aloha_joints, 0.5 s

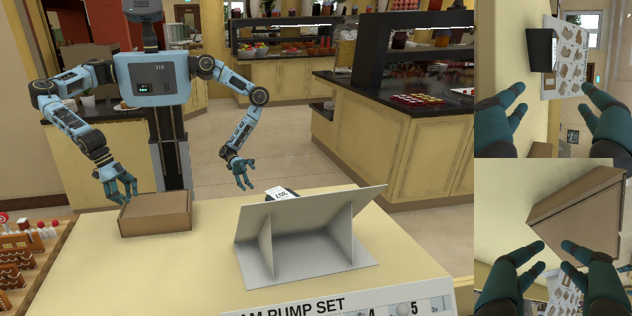R joints 84 33 -109 83 94 -42 -105, 558 -77 947, 21 39 -90, -88 47 0, 23, tips 18 -20 131, 19 20 131, -19 20 131, -19 -20 131. L joints 29 64 -104 101 -58 -87 -37, 398 374 888, 95 29 -10, 9 5 99, 82, tips 19 49 131, 19 -49 131, -19 -48 131, -19 49 131. Torso joints 810. Base. Camera 1434 212 1491, -89 10 -44, 13 99 -3
[0.498, 1.110, -1.822, 1.771, -1.019, -1.524, -0.651, 0.73, 0.019, 0.049, 0.131, 0.019, -0.049, 0.131, -0.019, -0.048, 0.131, -0.019, 0.049, 0.131, 1.464, 0.576, -1.897, 1.443, 1.649, -0.734, -1.838, 0.21, 0.018, -0.020, 0.131, 0.019, 0.020, 0.131, -0.019, 0.020, 0.131, -0.019, -0.020, 0.131, 0.810, 0.000, 0.000, 0.000]

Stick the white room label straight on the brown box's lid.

[0.496, 1.004, -1.744, 1.448, -0.958, -1.498, -0.522, 0.73, 0.019, 0.049, 0.131, 0.019, -0.049, 0.131, -0.019, -0.049, 0.131, -0.019, 0.049, 0.131, 1.465, 0.578, -1.897, 1.445, 1.648, -0.734, -1.836, 0.21, 0.018, -0.020, 0.131, 0.019, 0.020, 0.131, -0.019, 0.019, 0.131, -0.019, -0.020, 0.131, 0.810, 0.000, 0.000, 0.000]
